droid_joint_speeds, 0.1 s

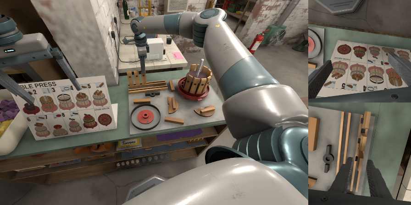R joints 101 28 -111 63 -74 80 -41, 761 -262 155, 0 0 -100, 96 -28 0, 33. L joints 112 35 -88 111 -68 97 -103, 520 144 334, 0 0 -100, 0 100 0, 128. Torso joints 668. Base. Camera 126 -34 609, 58 -28 -76, -44 -90 0

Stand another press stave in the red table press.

[-0.03, -0.01, 0.00, -0.01, -0.02, -0.03, 0.00, 0.74, 0.00, 0.00, 0.00, 0.00, 0.00, 0.00, 0.00, 0.00, 0.000, 0.000, 0.000, 0.00]
